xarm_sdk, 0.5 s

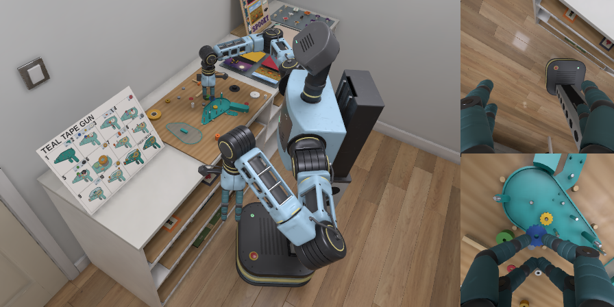R 412 -396 74, 0 0 -100, -11 99 0, 12, tips 18 -15 130, 19 13 130, -19 6 130, -19 -6 130. L 302 330 297, 0 0 -100, 0 -100 0, 112, tips 19 66 131, 19 -66 131, -19 -66 131, -19 66 131. Base. Camera 340 848 1064, -3 -66 -75, -100 -2 6
right.set_servo_cartesian([411.7, -396.0, 74.5, -179.8, -0.2, -173.9])
right.set_gripper_position(93)
right.move_thumb(18.3, -15.1, 129.8)
right.move_index(18.6, 13.3, 130.0)
right.move_middle(-18.6, 5.6, 130.4)
right.move_ring(-18.6, -5.5, 130.3)
left.set_servo_cartesian([302.2, 329.6, 297.2, -179.9, 0.1, 0.0])
left.set_gripper_position(850)
left.move_thumb(18.6, 66.1, 131.0)
left.move_index(18.6, -66.1, 131.1)
left.move_middle(-18.6, -66.1, 131.1)
left.move_ring(-18.6, 66.1, 131.0)
base.move(0.0, 0.0, 0.0)

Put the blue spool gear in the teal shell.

right.set_servo_cartesian([415.7, -362.3, 69.0, -180.0, -0.2, -180.6])
right.set_gripper_position(0)
right.move_thumb(18.5, -7.3, 126.7)
right.move_index(18.6, 0.9, 125.1)
right.move_middle(-18.6, -8.3, 123.4)
right.move_ring(-18.6, 7.6, 123.9)
left.set_servo_cartesian([302.3, 329.5, 297.2, -180.0, 0.1, 0.0])
base.move(-0.1, -0.1, 0.0)
